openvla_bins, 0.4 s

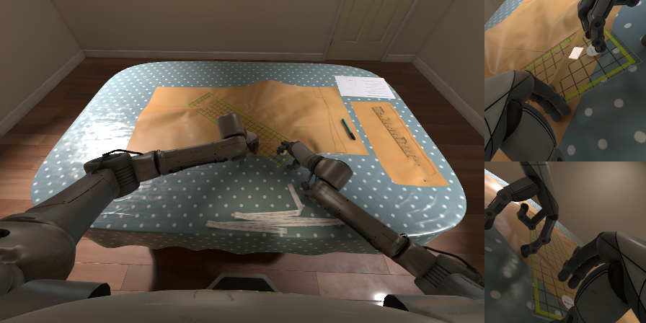R 172 -11 789, -23 20 95, -45 -89 8, 50, tips 13 16 135, 25 83 135, 6 83 135, -10 43 71. L 24 -22 815, -7 67 74, -56 58 -59, 65, tips 12 -11 134, 25 -92 136, 7 -92 136, -11 -44 72. Camera 663, 0 -59 -80

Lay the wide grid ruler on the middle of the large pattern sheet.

127 113 108 128 128 128 121 128 129 127 128 128 128 128 128 128 128 128 128 122 113 108 129 129 128 157 128 128 128 129 128 127 127 129 128 128 128 128
